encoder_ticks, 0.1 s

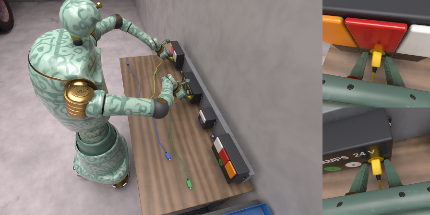R joints 84 9 -101 77 54 -77 -71, 640 -13 60, 70 0 -72, 1 -100 1, 34. L joints 90 59 -109 85 50 -41 -114, 640 430 60, 69 13 -71, -1 -98 -19, 36. Torso joints 299. Base. Camera 239 -744 886, 19 62 -76, 97 -23 6
3006,2153,900,2924,2660,1171,1239,34,3069,2722,813,3018,2617,1577,755,36,299,0,0,2048

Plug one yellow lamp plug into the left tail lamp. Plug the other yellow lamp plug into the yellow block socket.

3007,2154,900,2926,2660,1170,1240,36,3069,2722,813,3018,2617,1577,755,36,299,0,0,2048
